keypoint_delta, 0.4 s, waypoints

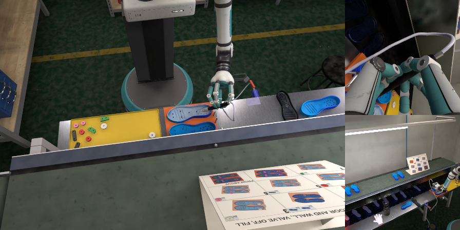R 203 857 457, -10 29 -95, -94 -34 0, 16, tips 0 -10 139, 11 -10 141, 9 17 143, -7 18 143, -11 -10 141. Base. Camera 1035, 0 90 43, 100 0 0

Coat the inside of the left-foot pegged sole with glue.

R433512491484500501518501498t500508494i490526486m497468479r499466479l511518490 B500500500
